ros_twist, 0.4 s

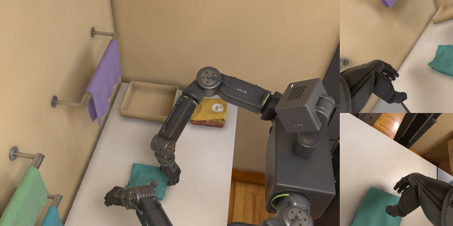R 483 -51 887, 43 -15 -89, -84 30 -45, 42, tips 13 12 105, 18 66 105, 3 66 105, -10 66 103, -23 69 92. L 603 152 982, 7 -2 -100, -92 38 -7, 41, tips 13 -13 105, 18 -66 105, 3 -66 105, -11 -66 102, -23 -68 92. Base. Camera 322 707 2121, 13 -65 -75, -98 -19 0

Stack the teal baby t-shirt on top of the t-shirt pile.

right_twist: {linear: {x: -0.004, y: 0.003, z: -0.035}, angular: {x: 0.00, y: -0.03, z: 0.38}}
right_gripper: {position: 0.041}
right_thumb: {thumb_x: 0.000, thumb_y: 0.000, thumb_z: 0.000}
right_index: {index_x: 0.000, index_y: 0.000, index_z: 0.000}
right_middle: {middle_x: 0.000, middle_y: 0.000, middle_z: 0.000}
right_ring: {ring_x: 0.000, ring_y: 0.000, ring_z: 0.000}
right_little: {little_x: 0.000, little_y: 0.000, little_z: 0.000}
left_twist: {linear: {x: 0.000, y: 0.000, z: 0.000}, angular: {x: 0.00, y: 0.00, z: 0.00}}
left_gripper: {position: 0.041}
left_thumb: {thumb_x: 0.000, thumb_y: 0.000, thumb_z: 0.000}
left_index: {index_x: 0.000, index_y: 0.000, index_z: 0.000}
left_middle: {middle_x: 0.000, middle_y: 0.000, middle_z: 0.000}
left_ring: {ring_x: 0.000, ring_y: 0.000, ring_z: 0.000}
left_little: {little_x: 0.000, little_y: 0.000, little_z: 0.000}
cmd_vel: {linear: {x: 0.000, y: 0.000}, angular: {z: 0.000}}
